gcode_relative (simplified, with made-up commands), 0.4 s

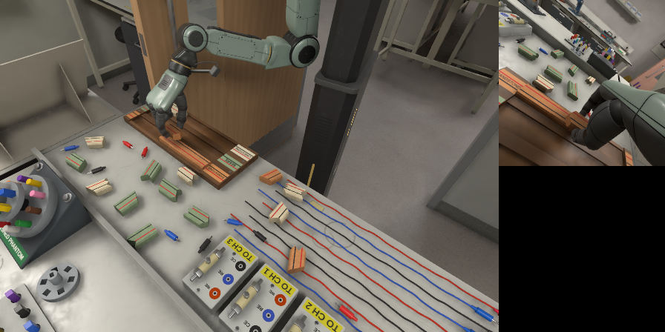R 275 339 67, 0 0 -100, 22 98 0, 16, tips 19 33 149, 20 81 150, 8 55 76, -13 52 67. Base. Camera -246 852 637, 31 -62 -72, -88 -48 3

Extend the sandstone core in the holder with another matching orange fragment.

G91 G1 X55.7 Y-1.9 Z-3.8 A0.2 B0.4 C0.7 S1.1
